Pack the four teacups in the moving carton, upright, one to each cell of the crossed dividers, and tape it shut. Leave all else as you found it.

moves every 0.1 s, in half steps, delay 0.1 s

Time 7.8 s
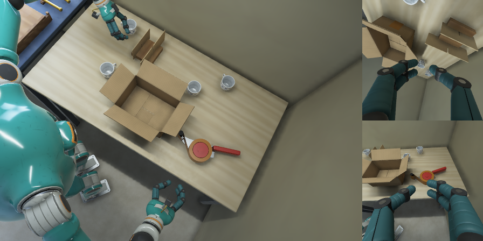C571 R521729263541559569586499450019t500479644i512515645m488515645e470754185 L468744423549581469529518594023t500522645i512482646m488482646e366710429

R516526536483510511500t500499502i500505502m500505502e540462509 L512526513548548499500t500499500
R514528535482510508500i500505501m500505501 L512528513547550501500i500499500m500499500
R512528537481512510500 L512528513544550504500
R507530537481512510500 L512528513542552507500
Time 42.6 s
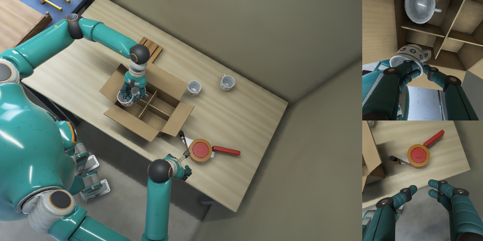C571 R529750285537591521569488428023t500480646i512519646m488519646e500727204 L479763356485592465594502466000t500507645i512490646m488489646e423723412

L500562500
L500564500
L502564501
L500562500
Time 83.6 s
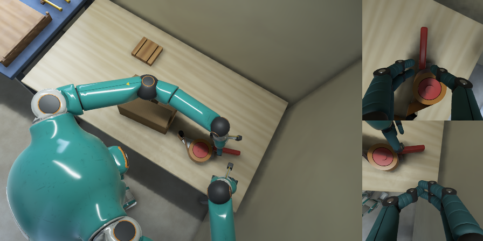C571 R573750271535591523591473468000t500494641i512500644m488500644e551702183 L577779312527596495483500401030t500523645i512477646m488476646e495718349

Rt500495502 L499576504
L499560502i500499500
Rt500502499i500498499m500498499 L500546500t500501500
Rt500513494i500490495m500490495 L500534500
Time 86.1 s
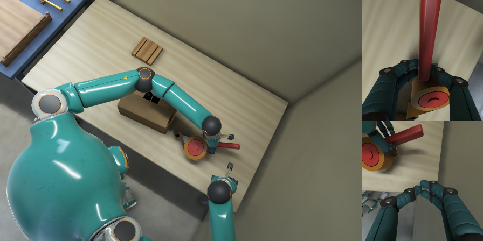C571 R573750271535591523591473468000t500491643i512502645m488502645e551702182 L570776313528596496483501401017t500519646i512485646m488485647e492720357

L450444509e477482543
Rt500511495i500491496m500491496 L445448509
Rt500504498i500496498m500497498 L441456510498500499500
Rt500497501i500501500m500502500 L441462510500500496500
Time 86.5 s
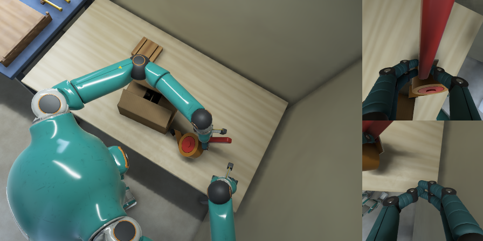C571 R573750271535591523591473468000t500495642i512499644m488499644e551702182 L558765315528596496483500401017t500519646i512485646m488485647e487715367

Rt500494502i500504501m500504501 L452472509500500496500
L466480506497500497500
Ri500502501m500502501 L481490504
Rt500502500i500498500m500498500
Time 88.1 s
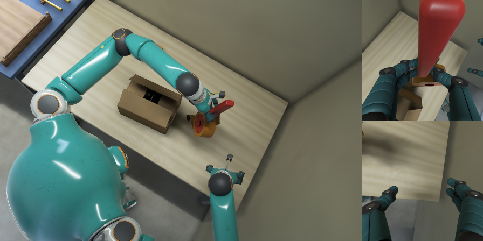C571 R572749282532590529593476471109t500435646i512561648m488562648e555705189 L560726335555583497502496400016t500518645i512485646m488485647e473700383

R496496614517484506500i500510499m500509499 L555440593496482477500
R494496617517484506500t500498500m500505499 L561464598497482480500
R494496617518484504500 L564482603498482482500
R494496617518486504500 L565498606500482483500
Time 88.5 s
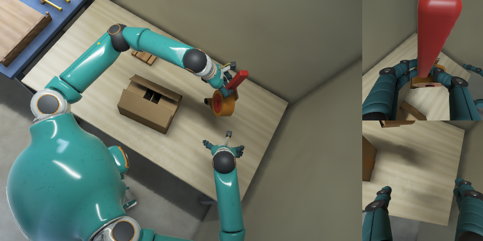C571 R570748308523587543597484480126t500425646i512574647m488574647e561713207 L573715356568574504514492401016t500518645i512485646m488485647e470698385

R494496617518486504500 L563510605499482485500
R494496617517484506500 L558518595499484487500
R496496614517484506500t500501500 L551522579500486489500
R496496601516486504500 L535520554501490492500
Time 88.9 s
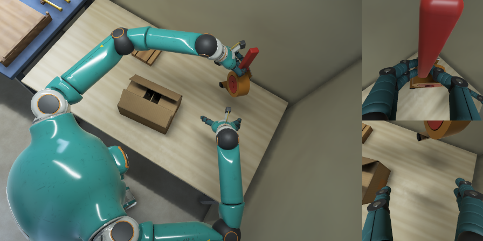C571 R568747335513582555599491491126t500424646i512574647m488574647e563718226 L587717379574566512526490404016t500518645i512485646m488485647e472701384

R495496586514488503500 L522516532501494496500
R496496562512492502500 L511508515
R497498542508496501500 L503504503
R500500522 L501500498
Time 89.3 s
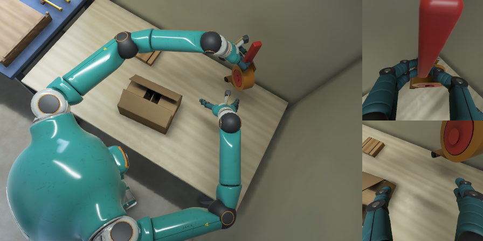C571 R567746352506577563600494498126t500425646i512574647m488574647e560721241 L591721386574565516529490405016t500518645i512485646m488485647e475703382

L500498500499498497500
hold
R499500497500498500500
hold
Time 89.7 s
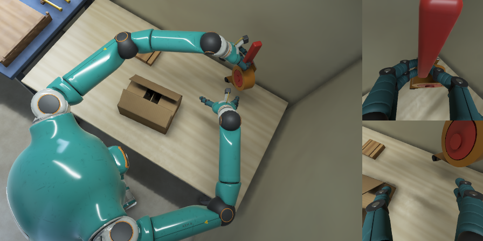C571 R567746354505577564600494498126t500425646i512574647m488574647e560721243 L591721386575564516530489405016t500518645i512485646m488485647e475703382

hold
hold
B499498505
L498498499 B497494514
B494489525
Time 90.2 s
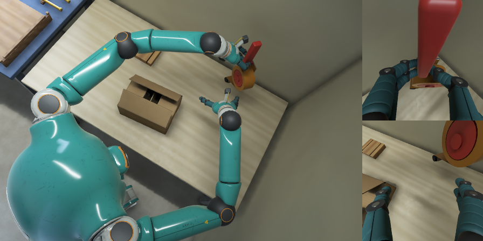C571 R567746354505577564600494500126t500425646i512574647m488574647e560721243 L591721386575564517530489405016t500518645i512485646m488485647e474703382

B491484535
B489479545
B488475553
B487472560
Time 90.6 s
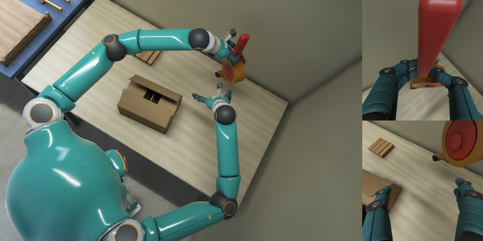C571 R557746360498577564599494510126t500425646i512574647m488574647e562721249 L578721394573564524540489409016t500518645i512485646m488485647e463703378

B486469567
B485467572
B484465575
B484464577
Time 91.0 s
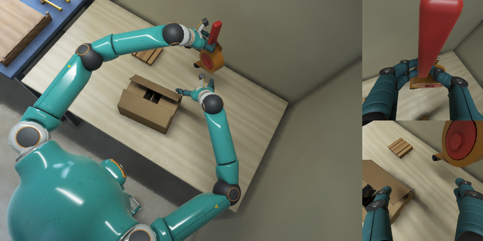C571 R539746367485577562595494530126t500425646i512574647m488574647e566721260 L552721405566564539557489419016t500518645i512485646m488485647e442704366

B484464578
B484465576
B484466573
B485468570
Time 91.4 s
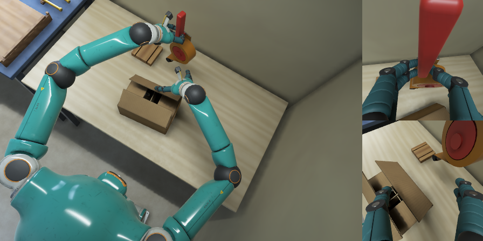C571 R515746371471577557586494551126t500425646i512574647m488574647e567721273 L519721411555564553575490435016t500518645i512485646m488485647e422704347

L501498498 B486471564
B488474557
B490477549
B491481541
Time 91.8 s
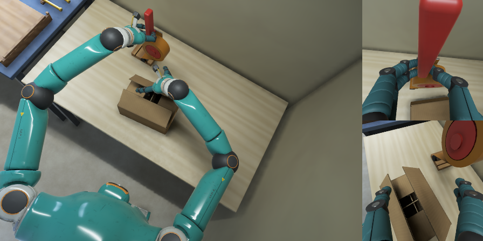C571 R495746370460577550574494567126t500425646i512574647m488574647e565721285 L491721410544564563586490451016t500518645i512485646m488485647e408704328

B493486531
B495492520
B498496509
hold
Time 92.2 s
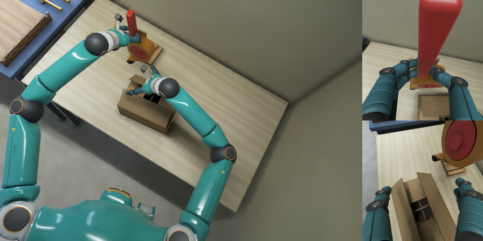C571 R485746368455577546567494574126t500425646i512574647m488574647e563721290 L477721407537564567591490460016t500518645i512485646m488485647e403704318

hold
hold
hold
hold
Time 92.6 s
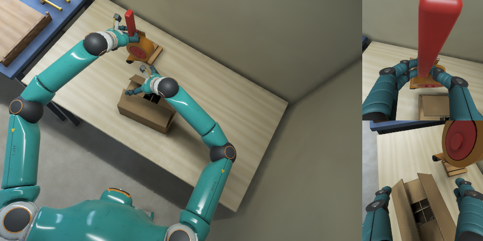C571 R485746368455577546566494575126t500425646i512574647m488574647e563721290 L477721407537564567591490460016t500518645i512485646m488485647e403704318

hold
R484504492500498500500t500501500i500498500m500498500
R471512485502496501500t500510500i500490500m500490500
R477528487t500511500i500488500m500488500
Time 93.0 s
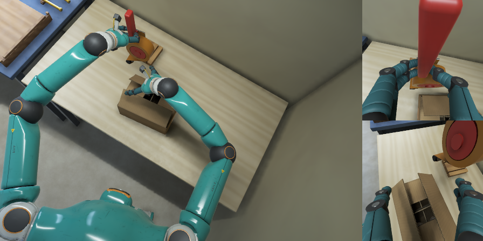C571 R484746368455577546566494575126t500425646i512574647m488574647e563721290 L477721407537564567591490460016t500518645i512485646m488485647e403703317

R491544495503500503500t500510499i500490499m500489499
R498552499505500504500t500508499i500490499m500491499
R498554499505502504500t500507499i500497499m500496499 L503498497
R496554499508504507500t500505500i500496500m500496500 L519498490
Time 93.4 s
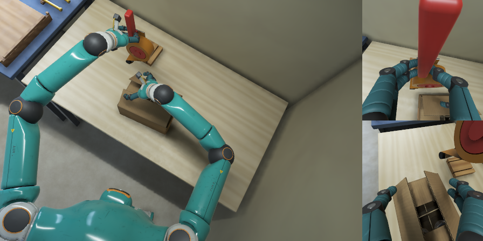C571 R480755366453575547565494576105t500438646i512560647m488560647e563727289 L477721407537564567591490460016t500518645i512485646m488485647e403704317

R494552498514506509500t500501502i500495501m500494501 L541498481
R497550497518508513500t500498500i500498500m500499500 L567496470
R496548494519508518500t500502501i500496501m500494501 L585496462501500498500
R496546494521508519500t500504500i500497500 L600496456
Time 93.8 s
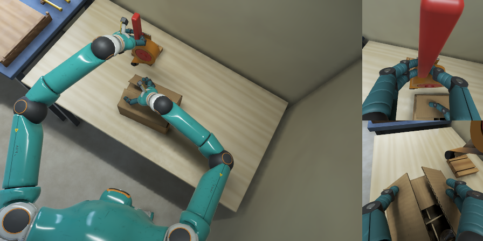C571 R479765366450566556569492572098t500441646i512555647m488556646e566737285 L485721403537564567591490460016t500518645i512485646m488485647e408703318

R498542495523510519500t500507500i500495500m500494501 L606498452503498499500
R496540494521508519500t500507500i500495500m500494501 L608498447
R497540497518508515500t500508500i500496500m500493501 L602498440
R497536497511506511500t500508500i500497500m500491501 L591496428
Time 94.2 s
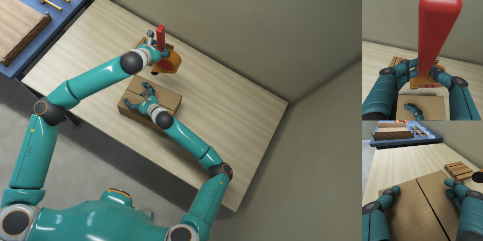C571 R478770366444546569574491566092t500445646i512551647m488557646e568751276 L508721392537563569591490461016t500518645i512485646m488485647e423701317

R498538499504504506500t500505501i500499500m500492501 L580500417500500500500
R499536502500504500500t500502501i500502500m500493501 L569500408
Rt500499500i500503500m500494501 L563498402501500503500
Rt500498500i500504500 L560498399
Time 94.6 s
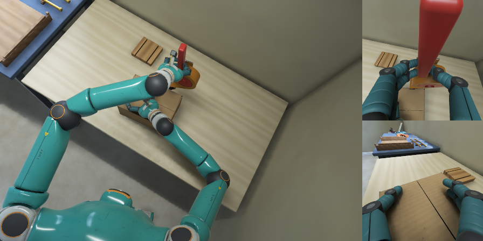C571 R478770365442535574576492564088t500449646i512549647m488559646e567758271 L527721374536562569591490461016t500518645i512485646m488485647e435700314

Rt500497500i500504500m500495501 L556502397
Rt500496500 L548520402499500502500
Rm500496501 L537542413e540522485
Ri500502500 L519562439
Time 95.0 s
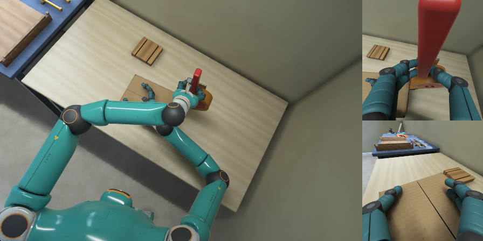C571 R478770365442534574577492564091t500448646i512553647m488559646e567759271 L539723351535562570592492461016t500518645i512485646m488485647e444698310

L502570467
R501534503t500497500 L492558488500500500500
L493538497
Rt500497500 L496518500
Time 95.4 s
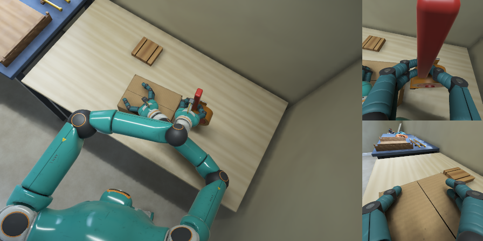C571 R478770365442534574577492563093t500447646i512555647m488559646e567759271 L541736341535562570592493461016t500518645i512485646m488485647e446706309

L497506501
Rt500497500
L499498504
hold
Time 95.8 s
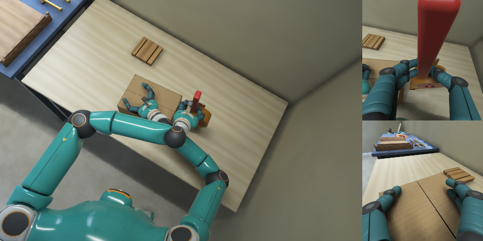C571 R478770365443534574577492563093t500447645i512555647m488559646e567759271 L541739341535562570592493461016t500518645i512485646m488485647e446708310

hold
L500498506
hold
L498498506
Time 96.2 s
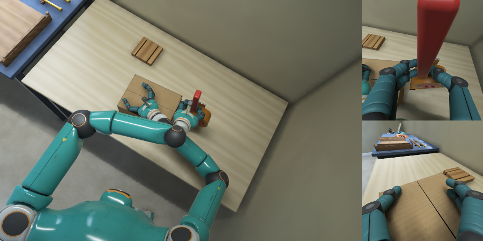C571 R478770365443534574577492563093t500447645i512555647m488559646e567759271 L541739341535562570592493461016t500518645i512485646m488485647e446708310

hold
hold
L499498502
R501532503m500497500 L494498504500498504500
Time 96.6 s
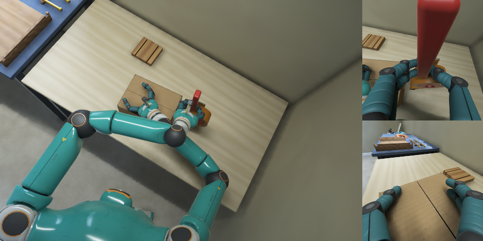C571 R478770365443534574577492563093t500447645i512555647m488559646e567759271 L541739341535562570592493461016t500518645i512485646m488485647e445708310

R501530503t500495500i500502499m500498500 L486500508504494512500
R501528503t500494500i500503499m500499500 L479502511510488519500
R501524503495502496500i500503500 L471504515512484526500
Rt500493500m500500501 L466504515512484530500
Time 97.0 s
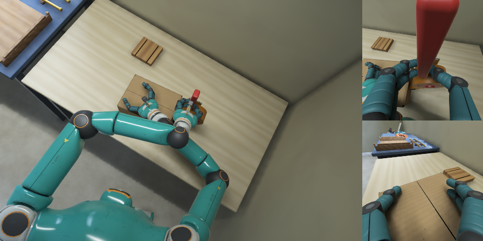C571 R478770365442535574577492564095t500446646i512557647m488558646e567759271 L537739343523562575594505467016t500517645i512484647m488485647e448706309

Rt500492500 L465504514512484530500
Rt500491500 L464498516510486523500t500475487i500524490m500523489
Rt500491499m500501501 L466488517505490510500t500477489i500527488
Rt500490499 L465478519500494500500t500478490i500529487m500525488
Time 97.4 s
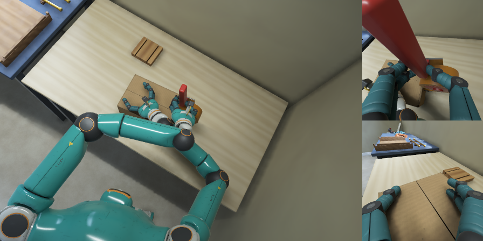C571 R478770365443535574577492563097t500444646i512558647m488557646e567759271 L530739345505559581595523478016t500514642i512479649m488483648e452703306

Rt500490498 L463472518498496495500t500479491i500531486
Rt500490498 L461472519495498490500
Rt500490497m500502500 L461476519495500485500
Rt500490498 L458480521493500485500
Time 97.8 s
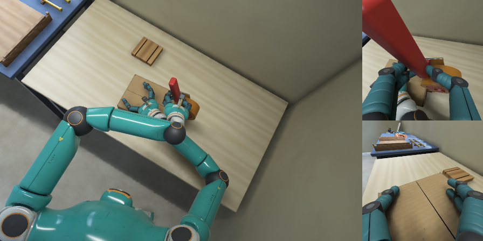C571 R478770365443535575577492563099t500442646i512558647m488557647e566759271 L523733348509561579597513478016t500514642i512478650m488483648e444701310

Rt500491498m500503500 L456482520492500482500
L455484522493500480500
L455488522493502480500t500480491i500532484
L455490522492502482500
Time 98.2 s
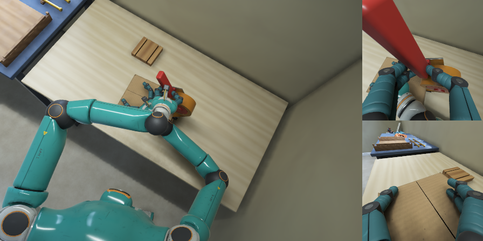C571 R478770365443535575577492563101t500440645i512558647m488558647e566759271 L516730352521564574597494477016t500514642i512479649m488483648e430702315

L455496522492502482500
L456502520493502485500
L456502520497502492500
L458506521497502497500
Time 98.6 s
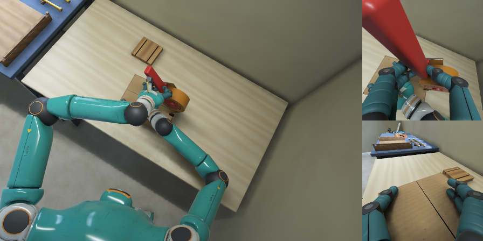C571 R478770365443535575577492563102t500440645i512558647m488558647e566759271 L506728355532564570595478477016t500514643i512480649m488483648e415705318

Rt500493499 L463510518497500497500t500479491i500529486
R498512495m500503499 L468508516
R492488482493498495500 L479506511
R483476455492496493500m500501499 L486506508499500502500
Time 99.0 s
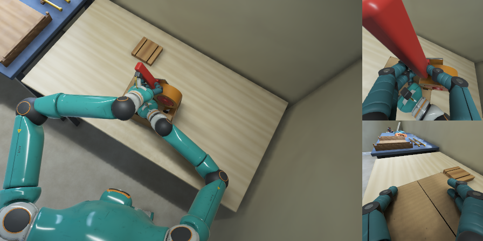C571 R477770364443536574577492563105t500437645i512558647m488561647e566759271 L499729359534564569594475477016t500515643i512480648m488484648e406707318

R471474423491492490500t500505501i500499500m500498501 L490504505
R466494408488488487500t500513502i500495500m500494501 L490504505499500502500
R466506410490488488500t500505501i500501500m500498501 L490506505
R474520433493492491500t500505501i500498500m500496500 L490508505
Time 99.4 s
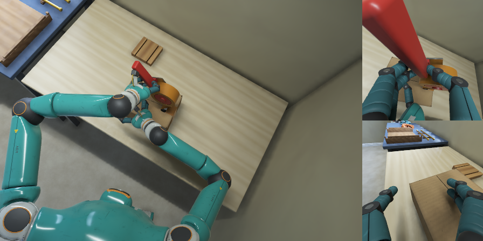C571 R471767347442546567572491569099t500442646i512556647m488558647e569758270 L497729360535564568594474477016t500515643i512480648m488484648e403708318

R484536462495496496500t500498500i500503500m500501500 L492506503t500480491i500530485m500525487
R493534485 L485506507499500502500
R498522493m500501500 L466506515500500500500
Rm500498500 L448508523500500500500
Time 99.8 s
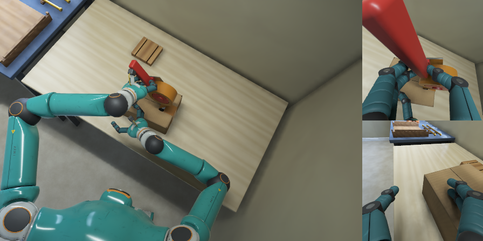C571 R468771339441548566570489571102t500441646i512558647m488561646e568761268 L493729361535564568593473477016t500515643i512481648m488484647e400708317

L438508528498500499500
Rm500495501 L435508531
L435506531500500500500
R506516500491502501500m500494501 L436506529498500499500
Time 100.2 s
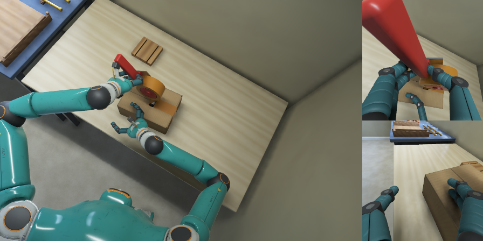C571 R468771339442548566569487571102t500441646i512558647m488562646e568761268 L480730367537564568593471477016t500515643i512481648m488484647e388710315

Rm500493501 L433508530498500499500t500480492
L433508530498500499500
Rm500493501 L433508530498500499500
Rm500492501 L432508532499500497500
